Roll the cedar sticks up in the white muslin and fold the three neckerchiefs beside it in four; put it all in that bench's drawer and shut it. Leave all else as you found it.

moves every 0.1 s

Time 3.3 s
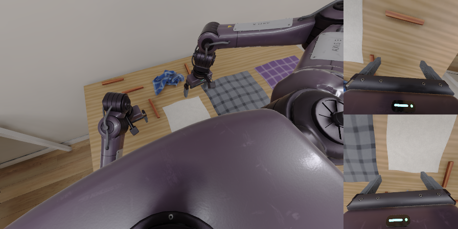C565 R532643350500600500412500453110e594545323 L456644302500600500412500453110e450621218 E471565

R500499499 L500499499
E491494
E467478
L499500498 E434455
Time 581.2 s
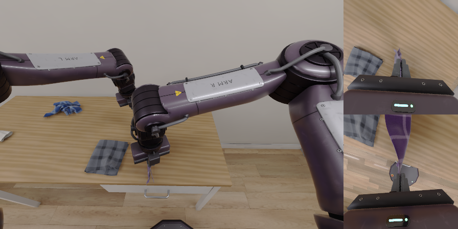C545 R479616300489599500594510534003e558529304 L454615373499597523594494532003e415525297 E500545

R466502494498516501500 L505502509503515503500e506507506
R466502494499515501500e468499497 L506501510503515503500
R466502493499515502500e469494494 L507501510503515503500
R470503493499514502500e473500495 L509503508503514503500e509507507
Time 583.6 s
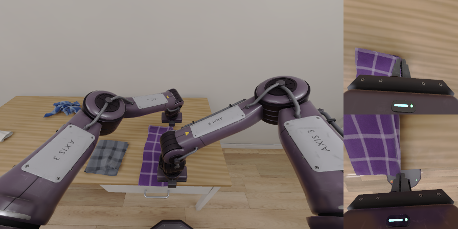C545 R501656296498600500600502499003e564548307 L502656379500596529600500499003e458558307 E500545

R517515499500500498500 L517513499
R512510499500500499500 L512509498
R506504499 L505504498
R501501499500500499500
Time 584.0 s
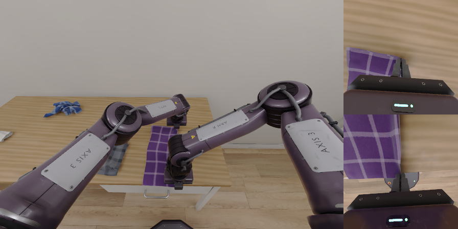C545 R506661296499600500600501499003e567550307 L508661379500596529600500498003e466564304 E500545

hold
hold
hold
hold
L499500498500500500510
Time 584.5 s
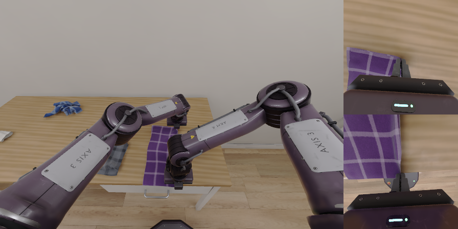C545 R507661296500600500600500499003e566550307 L508661379500596529600500498003e466564304 E500545

L500500498500500500521
hold
L500500497
hold
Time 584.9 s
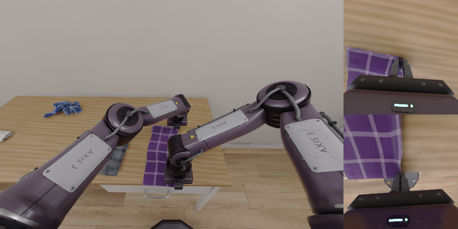C545 R507661296500600500600500499003e567550307 L509661379500596529600500498018e467564303 E500545

L499498498500500500507
L498492496499498500500
L497486494498497499500
L495480491498496498500
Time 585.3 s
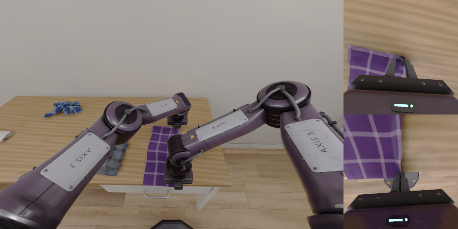C545 R507661296500600500600500499003e566550307 L508658378500596528600500501025e466562304 E500545

L493477487497494498503
L490480482495490497500
L487487478494487495500
L485493475494486493500
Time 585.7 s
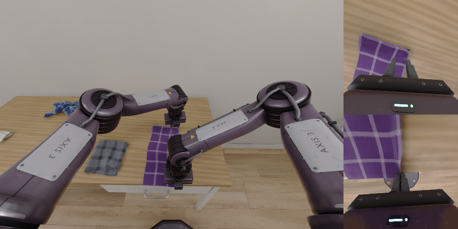C545 R507661296500600500600500499003e566550307 L505650372502598522599495515028e454555307 E500545

L483497474494485492500
L483498474494485493500
L483498473494485493500
L484498473494485493500
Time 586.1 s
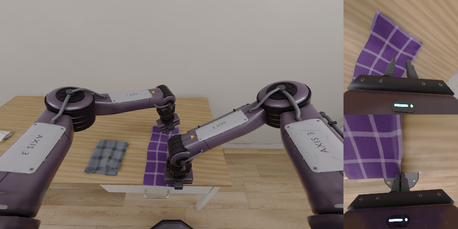C545 R507661296500600500600500499003e567550307 L498649360509599514591486538028e436554308 E500545

L484499474494484493500
L484499474494484492500
L484498474494485492500
L484498474494485493500
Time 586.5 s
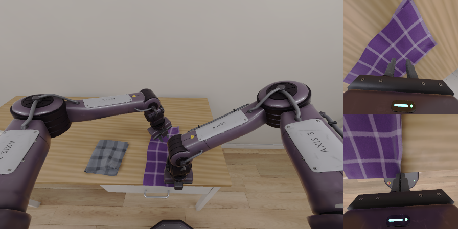C545 R507661296500600500600500499003e567550307 L490649349518598509577481561028e419557304 E500545

L484498475494485493500
L485499475494485493500
L485498475494485493500
L485498474494485493500
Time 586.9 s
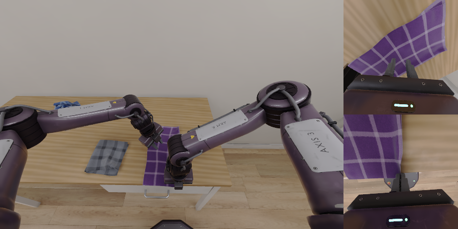C545 R507661296500600500600500499003e567550307 L483648339527596505558480579028e404561297 E500545

L485498475494485492500
L485499475494485493500
L487500476494486493500
L491503478494488494500
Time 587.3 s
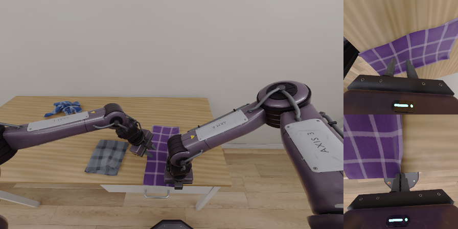C545 R507661297500600500600500499003e567550307 L477648328536593504536482591028e391564286 E500545

L494507480494489495500
L496509481494490495500
L497509482494491495500
L498510482494491496500
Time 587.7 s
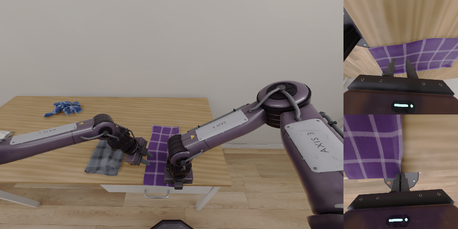C545 R507661297500600500600500499003e567550307 L474651321542591502521488597028e385566279 E500545

L498510482494491496500
L498509482494491496500
L497509483494491496500
L498510487496494497500
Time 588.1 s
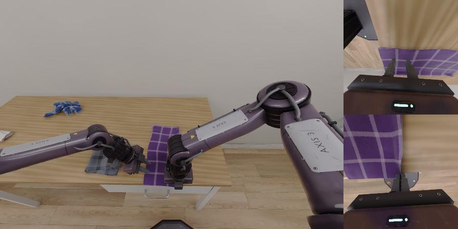C545 R507661297500600500600500499003e567550307 L473656313548588500505498600028e382569273 E500545

L500510491497496498500
L500509495
L500508498
L501507499
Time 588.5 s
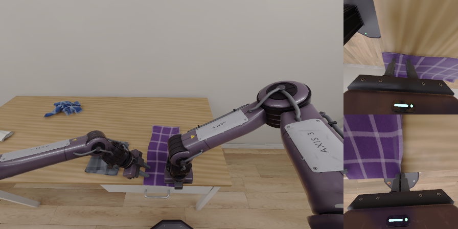C545 R507661297500600500600500499003e567550307 L472661310550587499502500600028e381571271 E500545

L501506499
R501499498 L501503497
R501500496 L500501495
R501501496 L501501493
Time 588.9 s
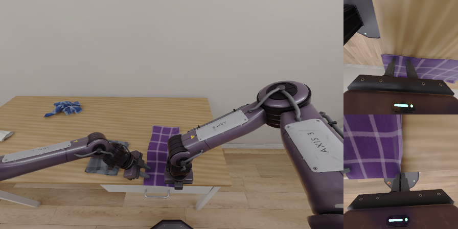C545 R507661296500600500600500499003e567550307 L472662310550586499501500600028e381571271 E500545

R500501496 L500501491
R500500496 L500501491
R501499496 L500501492
R501500497
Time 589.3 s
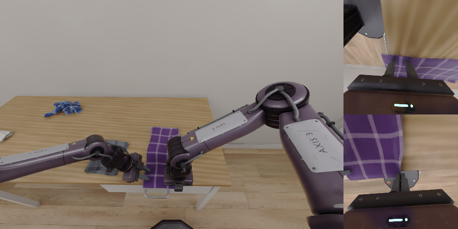C545 R507662295500600500600500499003e567551307 L472662308550586499501500600028e380571270 E500545

hold
hold
R501499499 L501501498
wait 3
R502499499
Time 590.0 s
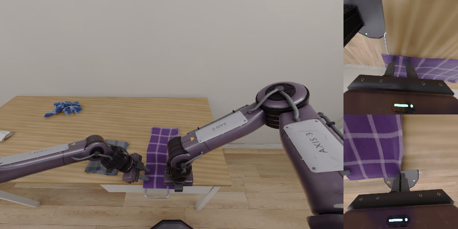C545 R507662295500600500600500499003e567551307 L472662307550587499501500600028e380571270 E500545

hold
hold
hold
R501500500500500500510 L500499498500500500503
R502500500 L500496498500500500504
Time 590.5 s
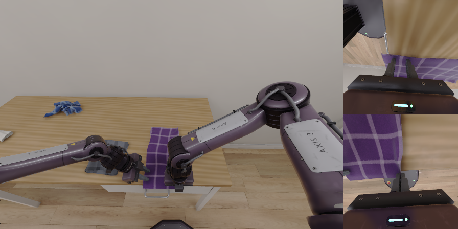C545 R507662295500600500600500499003e567551307 L472662307550586499501500600028e380571269 E500545

R503500499 L500493498e500495502
R503499498500500500514 L500491498500500500503
R503499499 L500491498
R503499499501500500506 L499492498
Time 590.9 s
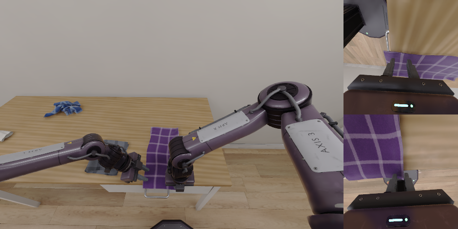C545 R508661295500600500600500499026e568551307 L471658306550586499501500600033e379569269 E500545

L500492499
R502500499 L500493499
R502497499501501501500 L499495498502501500503
R502494499501502503505 L498495496505502500505
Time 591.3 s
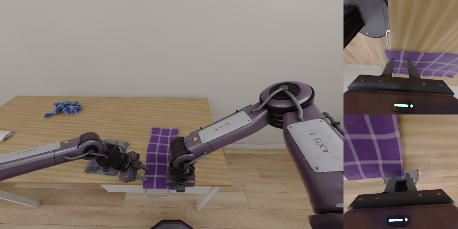C545 R509661295500600501600500498026e569550307 L471656306550586500502499600036e378568267 E500545

R502490498503503504500 L498493493508503500500
R503486497504504504504 L497492492510504499500
R502484497504504505500 L495491491511504498500
R502484497505504505503 L494491491511504499505
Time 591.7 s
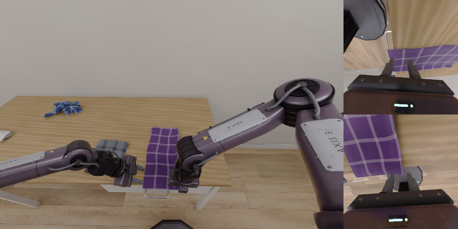C545 R509655294492599507599508492038e575548305 L468652303552585511508482598043e374565259 E500545

R502485497505505505500 L495491492512504499500
R503486498504505506504 L496492492512505498500
R503490497504506508500 L496495491512505499500
R502495495504508511500 L497499490513505499504
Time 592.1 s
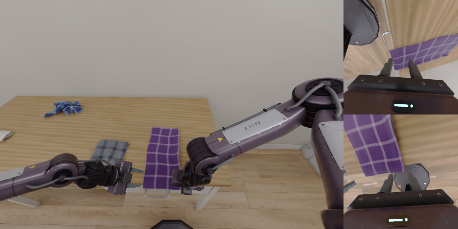C545 R510650293483597515597520484042e583546303 L466650300555580522515464592047e371561249 E500545

R502500494504508513500 L499503491513506499500
R502502494504508514504 L499505490513507499500
R502503494504509514500 L499505491513506499500
R502503494504509514503e544527469 L499505491513506499503
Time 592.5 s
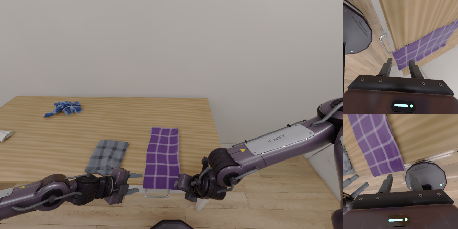C545 R510651291466591524588540473049e598552295 L465652296559574532522447582050e369559242 E500545

R502503494503509514500e547532460 L498505490513506499500
R503502494503509514500e542531453 L499505490513506499500
R503502494504509514500e537526452 L499506491513506499500
R502502495504509515504e528523454 L498506491513506499503
